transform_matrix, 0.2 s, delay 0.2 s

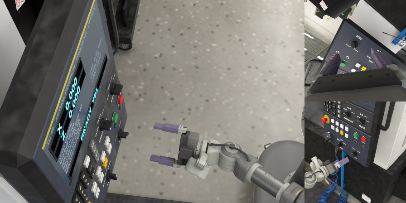R 601 133 944, 99 -10 -4, 4 71 -70, 94. Camera 478 671 2271, 10 -45 -89, -99 -15 -4
matrix: -0.094 0.041 0.995 0.601 -0.697 0.711 -0.095 0.133 -0.711 -0.702 -0.038 0.944; gripper: 0.094

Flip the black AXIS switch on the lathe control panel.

matrix: -0.057 0.053 0.997 0.607 -0.705 0.705 -0.078 0.132 -0.707 -0.708 -0.003 0.946
